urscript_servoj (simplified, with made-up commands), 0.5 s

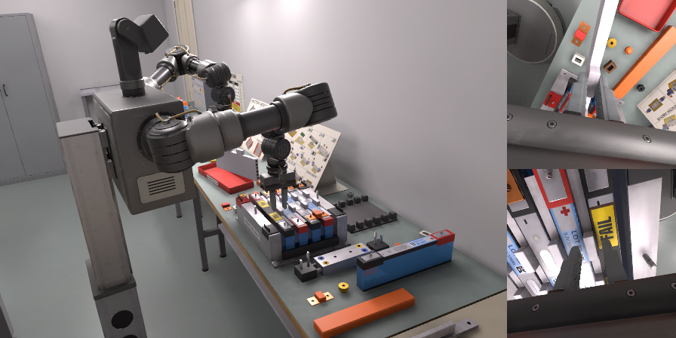R joints 97 8 -113 108 -67 1 104, 446 -68 120, -1 -1 -100, -99 10 0, 28. L joints 116 43 -112 128 -75 12 96, 428 283 248, 0 0 -100, 97 23 0, 13. Torso joints 839. Base. Camera -150 -1124 726, 41 84 -36, 89 -46 -8
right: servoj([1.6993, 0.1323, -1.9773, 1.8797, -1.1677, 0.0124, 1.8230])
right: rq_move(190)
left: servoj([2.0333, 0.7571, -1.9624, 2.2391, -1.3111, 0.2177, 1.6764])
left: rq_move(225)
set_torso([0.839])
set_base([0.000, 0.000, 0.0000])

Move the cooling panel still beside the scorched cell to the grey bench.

right: servoj([1.6723, 0.1308, -1.9899, 1.8686, -1.1568, -0.0181, 1.8120])
left: servoj([1.7737, 0.8362, -2.0813, 2.1256, -1.1949, -0.0698, 1.5263])
left: rq_move(255)
set_torso([0.840])
set_base([0.000, 0.000, 0.0001])
